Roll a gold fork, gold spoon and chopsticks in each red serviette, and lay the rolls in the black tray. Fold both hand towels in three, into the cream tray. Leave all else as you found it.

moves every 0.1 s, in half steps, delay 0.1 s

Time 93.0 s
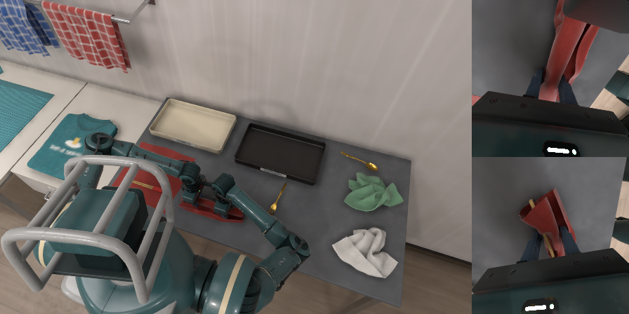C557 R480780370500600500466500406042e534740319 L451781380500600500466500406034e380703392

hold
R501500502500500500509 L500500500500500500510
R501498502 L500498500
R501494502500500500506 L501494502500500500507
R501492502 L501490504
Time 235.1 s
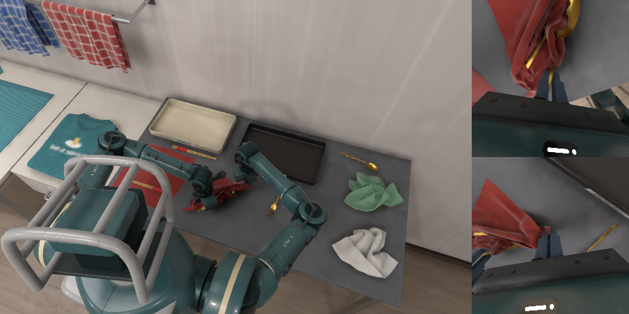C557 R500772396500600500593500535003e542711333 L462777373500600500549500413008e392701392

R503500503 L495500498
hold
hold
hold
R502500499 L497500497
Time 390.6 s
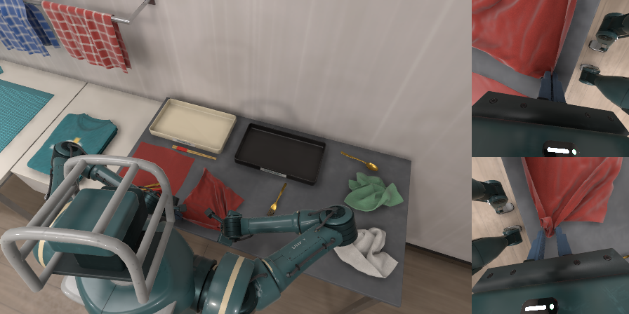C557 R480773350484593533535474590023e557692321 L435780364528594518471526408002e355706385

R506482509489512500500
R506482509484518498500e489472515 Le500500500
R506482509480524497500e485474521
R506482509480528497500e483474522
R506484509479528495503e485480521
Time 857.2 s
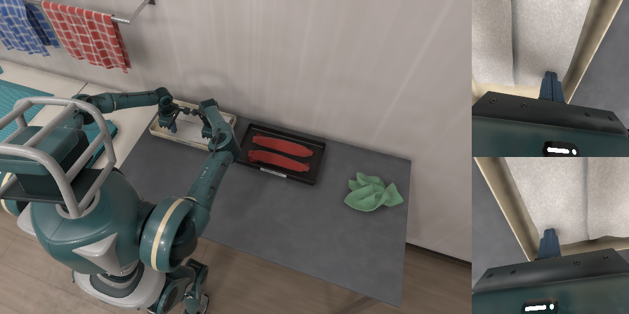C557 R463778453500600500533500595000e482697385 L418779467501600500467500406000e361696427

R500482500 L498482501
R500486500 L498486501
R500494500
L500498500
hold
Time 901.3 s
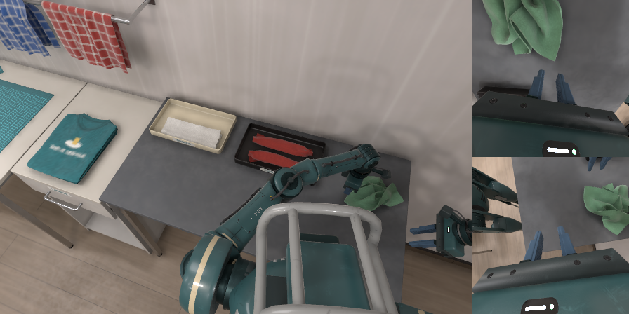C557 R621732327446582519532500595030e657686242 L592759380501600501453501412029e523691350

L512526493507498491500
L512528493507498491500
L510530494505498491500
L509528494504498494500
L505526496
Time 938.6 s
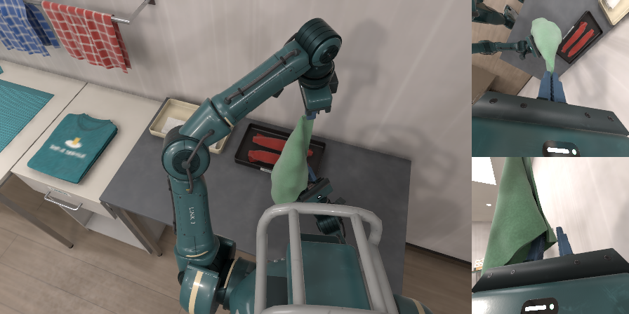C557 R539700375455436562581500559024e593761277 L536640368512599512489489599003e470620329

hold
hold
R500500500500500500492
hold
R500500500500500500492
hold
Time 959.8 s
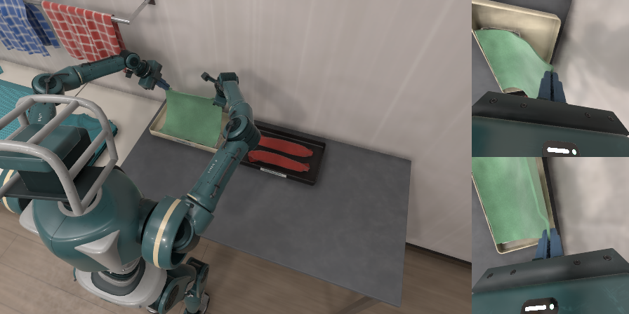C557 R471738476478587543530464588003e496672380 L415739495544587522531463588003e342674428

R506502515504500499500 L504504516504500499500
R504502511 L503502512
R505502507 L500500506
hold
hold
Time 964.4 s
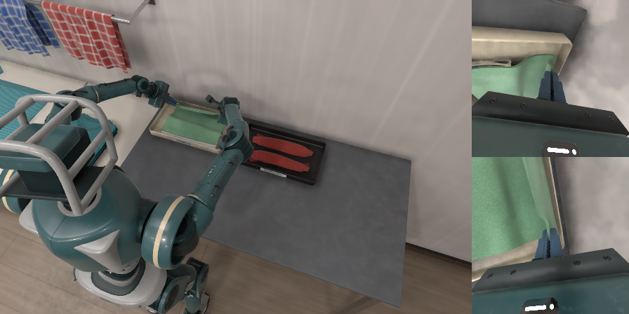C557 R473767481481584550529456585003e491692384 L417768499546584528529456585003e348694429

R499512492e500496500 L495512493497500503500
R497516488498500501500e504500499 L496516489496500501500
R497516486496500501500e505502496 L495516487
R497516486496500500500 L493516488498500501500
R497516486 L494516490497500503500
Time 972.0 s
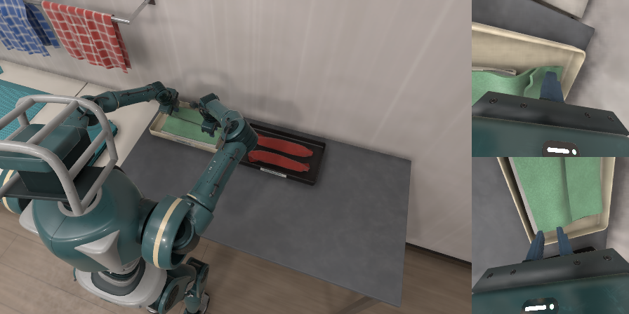C557 R463762453496599516532486594025e494677382 L417779499512593535530463588000e365698427

hold
hold
hold
L500488500498500501500
L499476498
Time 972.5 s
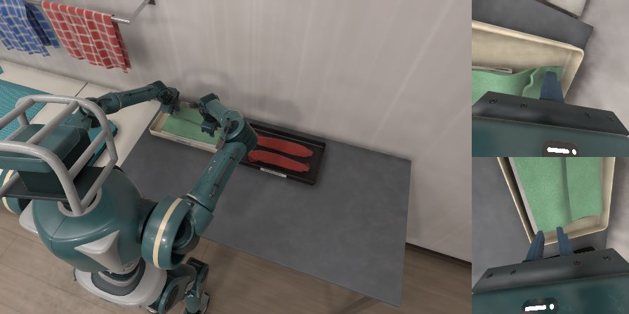C557 R463762453496599516532486594025e494677382 L418779500512593535530463588000e367699427

L499468496496500501500
L497464493494500502514
R499502498496500500500 L490462476487500505507
R498504494491500499500 L481460458480500508510
R497508493489500500500 L475466441475500508500
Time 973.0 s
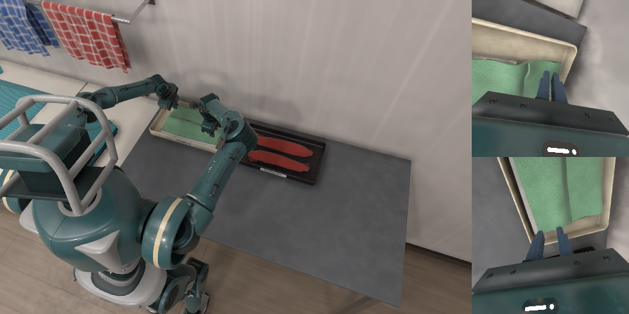C557 R463763453496599514532488594025e493678382 L416769496509596528531470590004e362691428

R497510493487500499500 L472474429471500509511
R498514490485500500500 L473490431471500509500
R498514490483500500500 L474506435473500508505
R500516489483502500500 L475518437474500510500
R500518489485500500500 L477522440476500510504
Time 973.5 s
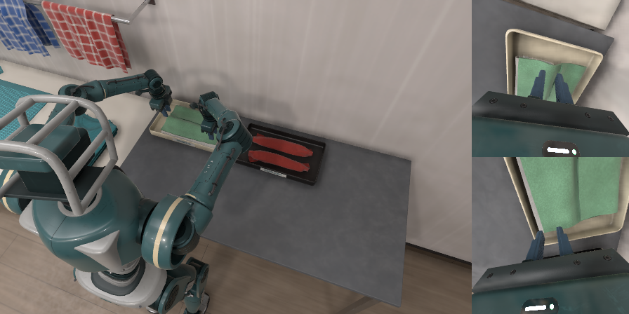C557 R463765450497600501532500595025e490682385 L410765480503600507532493594021e355687429

R497516488486500501500 L482522449480500508500e494498500
R498512490487500501500 L486518458485500506500e496498501
L492508480493500503500e496500501
L495504493
hold
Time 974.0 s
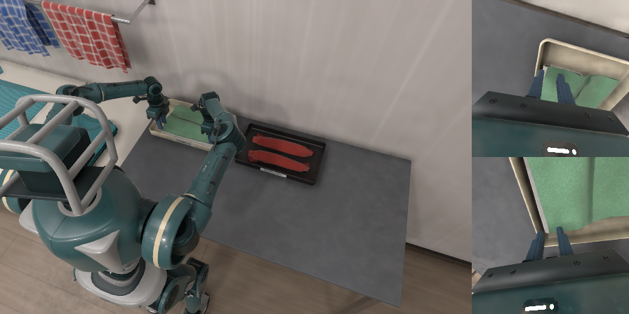C557 R462769448496599490532511594025e485687387 L406770468496600491532510594025e352688430

hold
R502508499496500501500 L501508497494500500500
R501516497493500503500 L500516496490500502500
R500520496491500504500 L500518496491500504500
R499518496493500503500 L501518497493500503500
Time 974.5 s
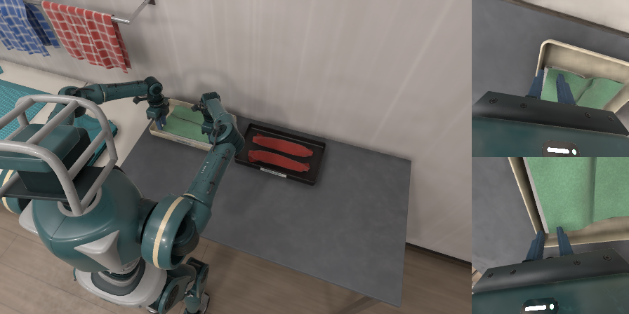C557 R463771448495599487532514594025e484689387 L406772467496599487532514594025e354690429

R499514498 L501516497
R500512500 L499514498
R501512502 L500512500
R500512500 L501510502
R500510500 L501508502
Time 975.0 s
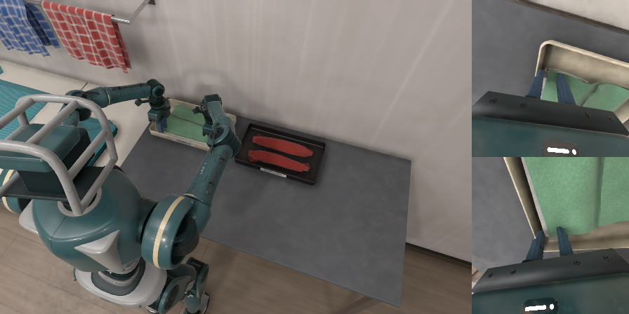C557 R463775447494599484532517593025e482693388 L406776467494598483532517593025e357694429

R500508500 L500508500
R500506500
hold
hold
R501504502498500501495 L501502502500500500495
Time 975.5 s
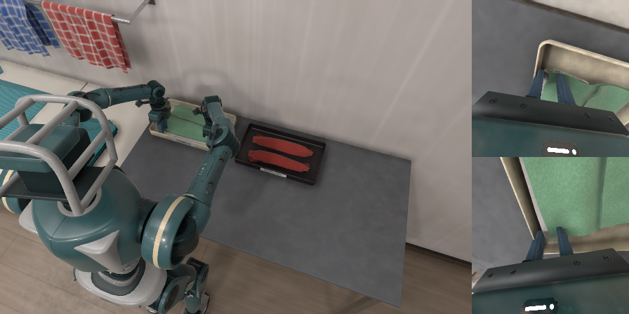C557 R463776447494599484532517593025e481694388 L406777467495599484532517593025e357694429

R501504504 L502504506500500500492
R502504506500500500495 L503504507
R502504506500500500492 L503504507
R502504506498500501494 L502504506
L501504504
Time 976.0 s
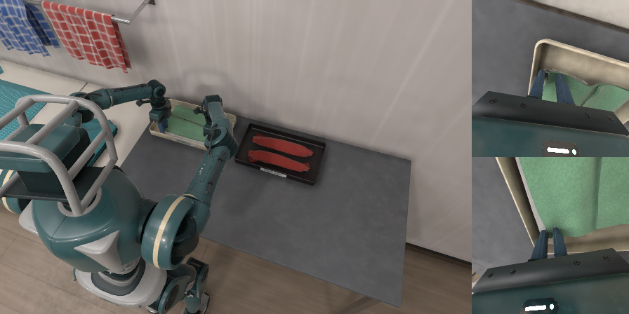C557 R463776449494599484532517593010e480695388 L406777468495599484532517593018e359695429

R501504502 L501502502500502500492
hold
hold
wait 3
R501504504499500498497 L499504503498498501497
R501504504499500498495 L500504504499498503495
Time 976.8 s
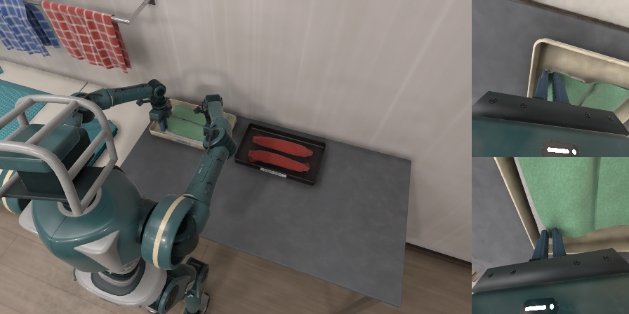C557 R463776449494598483532518593009e478696389 L406777469495599484533517593010e360696428

R501504504 L501504504501500502500
L499506503
R501504502500500500500 L499506503
hold
R503504501500500500490 L498506501500500500490
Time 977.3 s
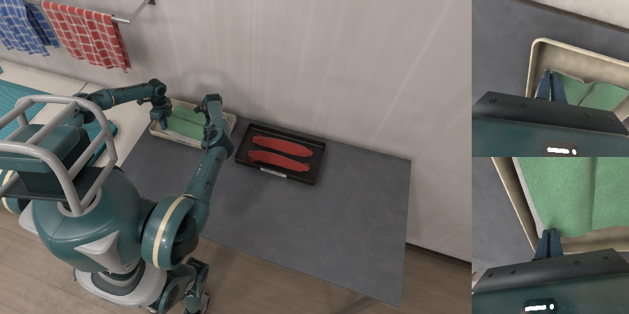C557 R463776450494598483532518593004e477697389 L407777469494599484532517593005e361696428

hold
hold
R503498501504500499500 L498500501502500499500
R503490503506500498500 L499494503504500500500
R501484504507500497500 L500486504506500500500
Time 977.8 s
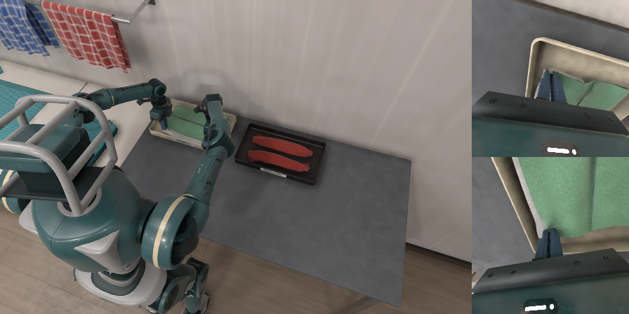C557 R463775450495599485532516593003e479695389 L407776470495599485532516593004e359695429

R501482504507500497500 L500482504507500497500
R501482504507500497500 L500482504509500496500e483472505
R503486501506500498500 L500484504507500497500
R503492501504500499500
hold
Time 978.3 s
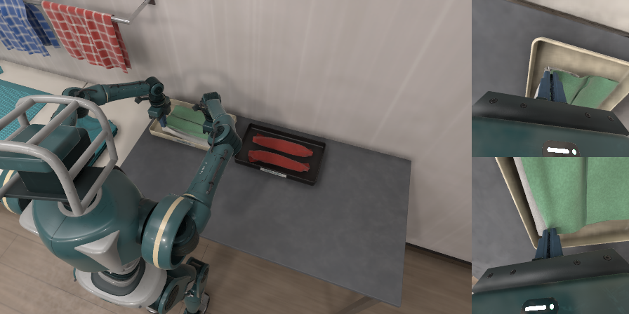C557 R464771451497600491533510594003e483690388 L407772471497600491532509594004e356690429

R500500500 L500500500
hold
L500500500
L499504498498500501500
L498508494496500501500
L496510491494500502500
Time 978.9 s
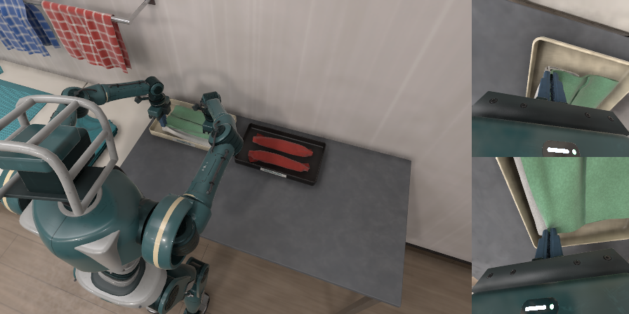C557 R464771451497600492533509594003e484689387 L407773470497599490532510594004e356690429

L496512489494500502500
L496510489494500502500
L497508493494500502500
L499506496
hold
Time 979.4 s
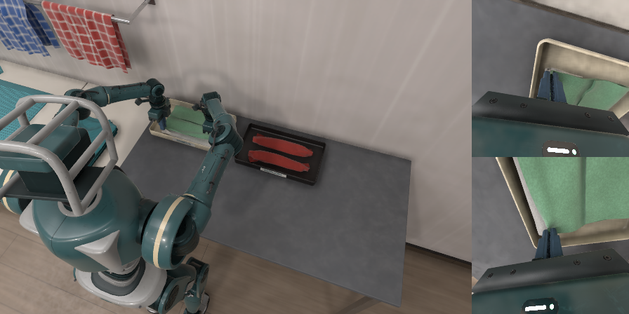C557 R464771451497600491533509594003e483689387 L406775468495599485532515593004e357692429

hold
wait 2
L497500499501500502514
L497500499501500502506
L499500498
L501500497
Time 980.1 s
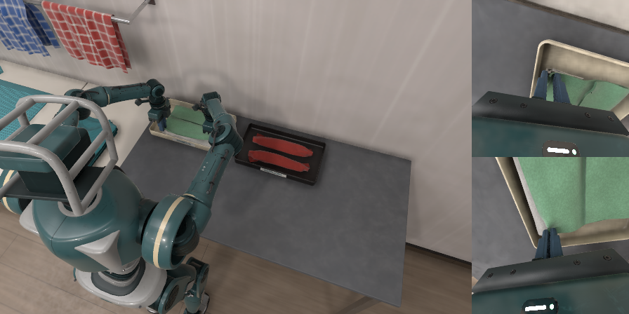C557 R464771451497600491533509594003e483690387 L406775468495599486532515593010e357692429

hold
hold
L500500506507500497500
L500500511513500495500
L500502506513500495500
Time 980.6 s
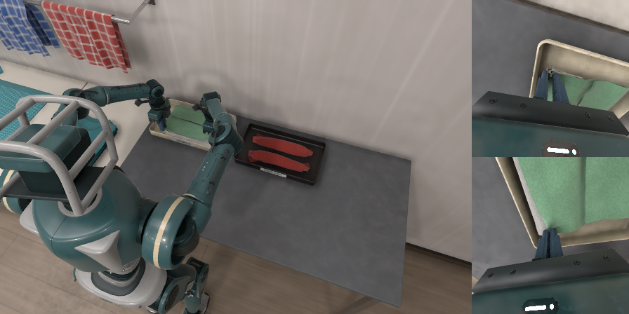C557 R464771451497600491533509594003e483689387 L406775468496599491532510594010e354691429

L501504502509500496500
L500506500507500497500
L498508501506500498500
hold
L500504500
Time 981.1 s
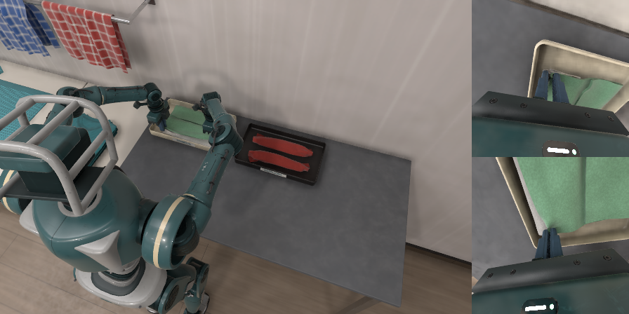C557 R464771451497600491533509594003e483689387 L406776469499600497533503595010e351690430

hold
hold
L499500498500500500503
L499500496500500500497
L499500496
L499500496500500500497
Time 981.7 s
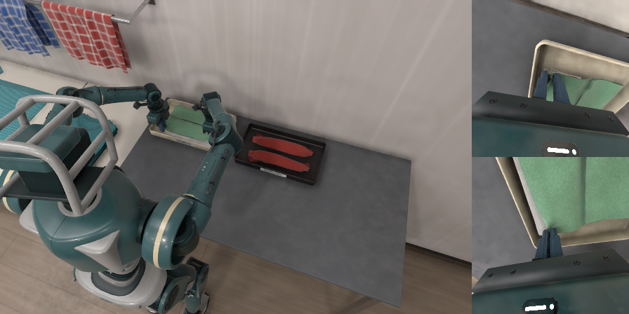C557 R464771451497600491533509594003e483690387 L406776468499600497533503594006e351690430

hold
hold
hold
L501502502500500500505
L501500504
L501498502
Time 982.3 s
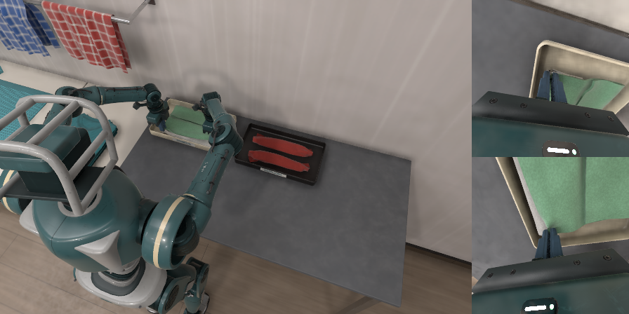C557 R464771451497600491533509594003e483689387 L406776468499600497533503595005e351689430

L501496502
L501494502
L501492502
hold
L500498500
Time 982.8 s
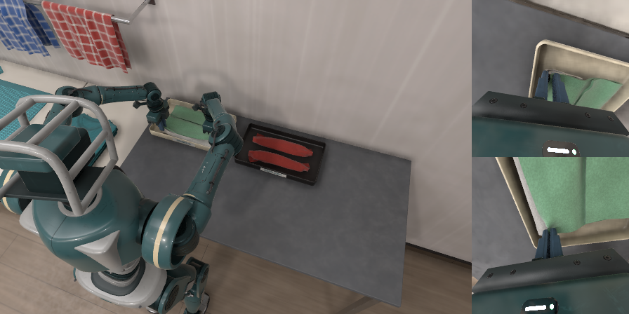C557 R464771451497600491533509594003e483689387 L406775468499600497533503594010e351689430

hold
hold
L500496500
L502494499
hold
L502498499
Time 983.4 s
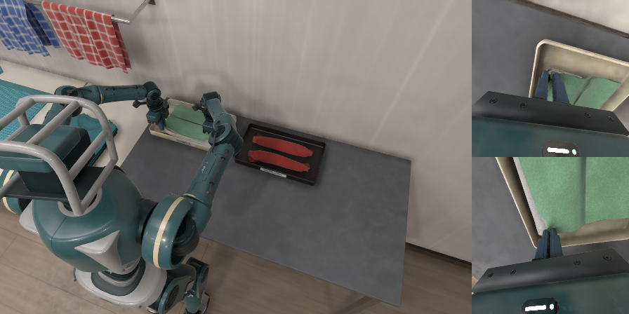C557 R464771451497600491533509594003e483689387 L406774468499600497533503595010e350688430

hold
hold
L501502502500500500504
L501504504500500500508
L501504504
L501502504
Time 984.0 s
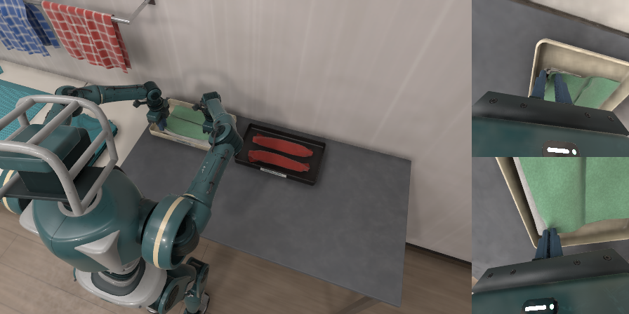C557 R464771451497600491533509594003e483689387 L406774469499600497532503595018e351689430

hold
hold
hold
L501498502
L501494502
hold
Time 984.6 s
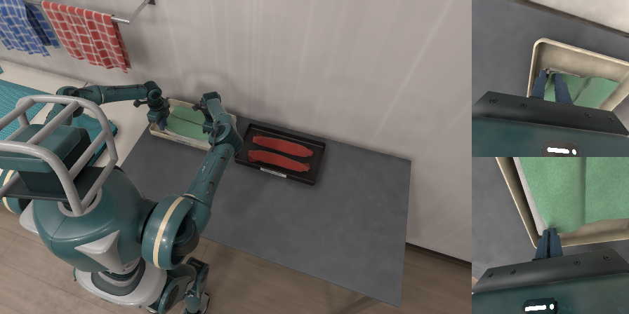C557 R464771451497600491533509594003e483689387 L406774469499600497533503594018e352689430

hold
hold
L501496502
L501492502
L501494502
hold
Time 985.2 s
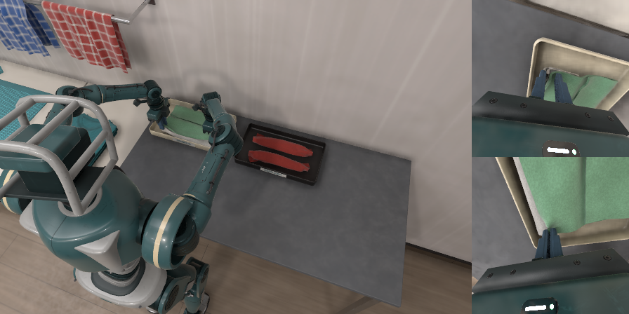C557 R464771451497600491533509594003e483689387 L407773470499600497533503594018e352689430

hold
L500500500
hold
L499502498
L499506496
L500508496
L500506496
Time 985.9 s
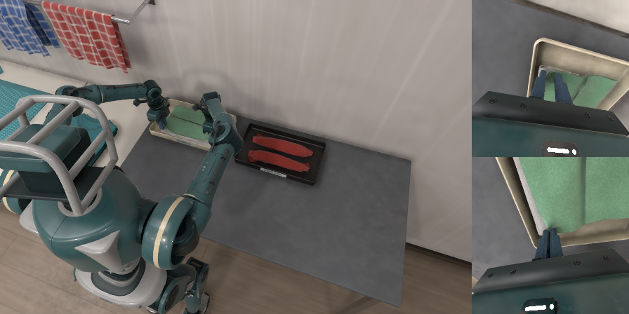C557 R464771451497600491533509594003e483689387 L406773469499600497533503595018e351689430

hold
hold
hold
L501502504
L504502505
L505500507
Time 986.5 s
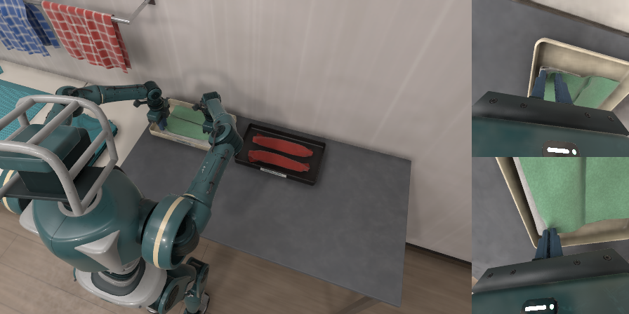C557 R464771451497600491533509594003e483689387 L406774469499600497533503595018e351689430

L505500507
L505502507
L502502506
L501500504
hold
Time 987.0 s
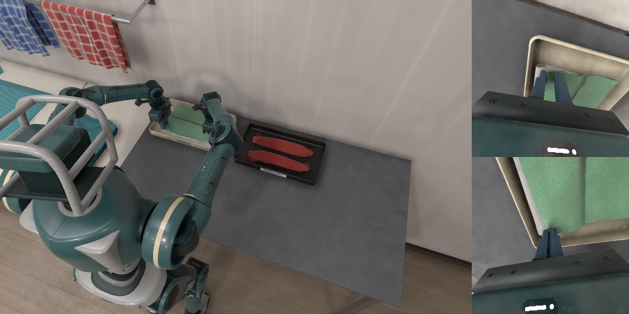C557 R464771451497600491533509594003e483689387 L408775471499600497532503595018e354690429

hold
hold
L499500498500500500494
hold
L499502498500500500493
L499502496
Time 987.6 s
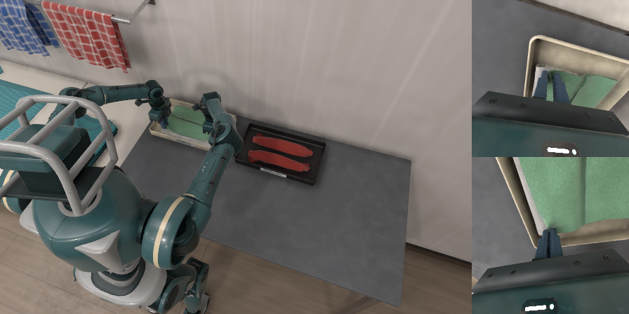C557 R464771451497600491533509594003e483689387 L408774471499600497533503595008e354690429

L499502496500500500497
L499500498
L499500498
hold
L498500501500500500497
hold
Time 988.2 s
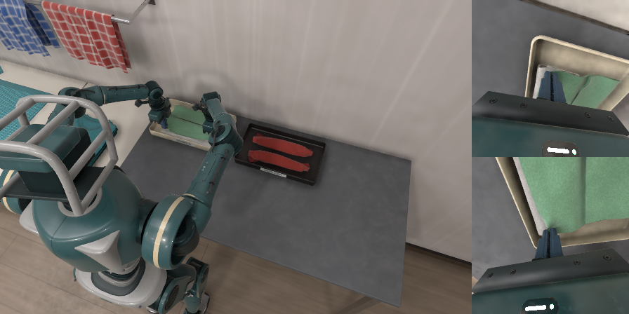C557 R464771451497600491533509594003e483689387 L408775470499600497533503594002e353690429

hold
hold
R501494504506500500500 L501492504502500499500e500488500
R502488510510500498500 L501482508505500496500
R501482513512500497500 L503472512507500495500
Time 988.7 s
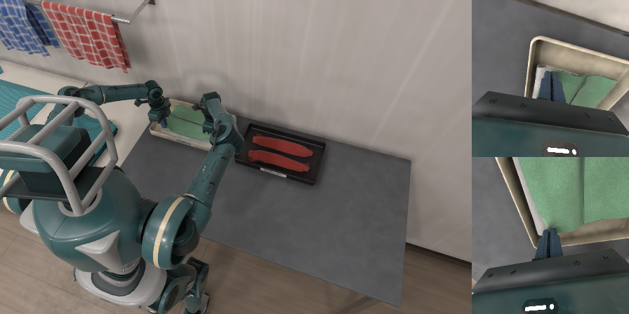C557 R464770452498600495533505594003e485688387 L408773471500600499533501595002e352688430

R499482513514500499500 L501470514509500494500
R501482514516500498500 L504474516508500493500
R504482516516500498500 L507476519508500493500
R506482521514500499500e508478493 L507478523510500494500
R508484527514500499500e501482497 L508480527512500493500
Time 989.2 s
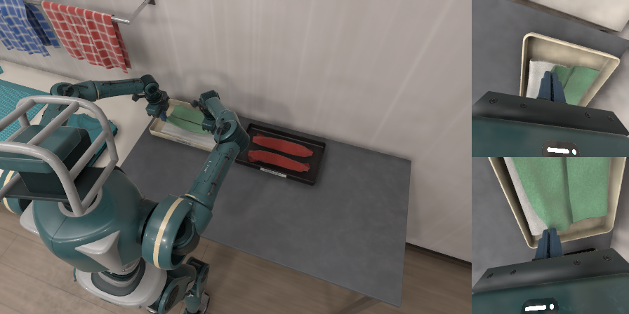C557 R465765456499600509533492594003e488682385 L409766476506600507532492594002e349684430

R511482532514498499500 L512482530512502493500
R513484534514498499500 L513484534512502491500
R514488535514500499500 L514488535513500490500
R511492534516500498500 L511492534514500492500
R511498534516498496500 L511498534515500494500
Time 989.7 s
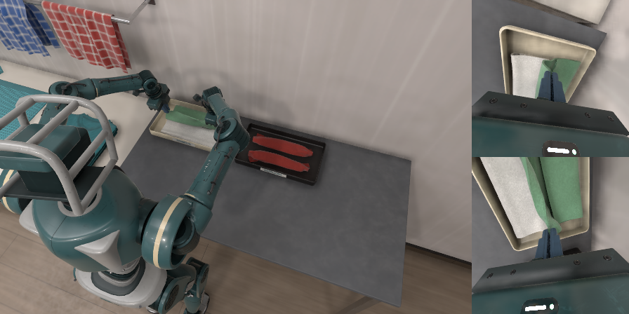C557 R468761465500597523532479592003e488681385 L412762485514597518532478592002e349684430

R513502534516498496500 L511502534515500494500
R511506532514500497500 L512506532512500493500
R511506532514500497500 L511508532512500493500
R509508529514500497500 L510508531512502493500
R510510526514500497500 L508510527513502495500
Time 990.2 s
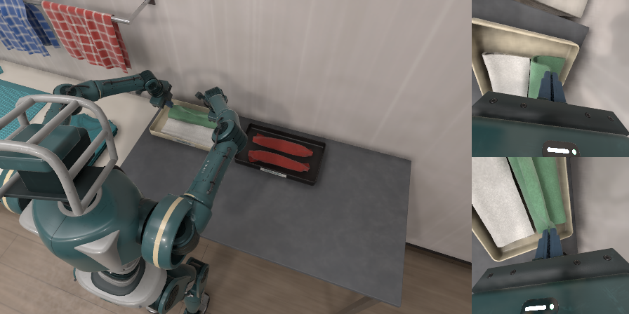C557 R470763473503594534531467589003e487684386 L415763493519594528531467589002e351687430

R509512522511500496500 L509512522511500496500e511506500
R508516520509500496500 L507516519511498496500
R507518517509500496500 L507516517509500496500
R504518516509500496500 L504518516507500497500
R503518514507500497500 L503516514508500499500
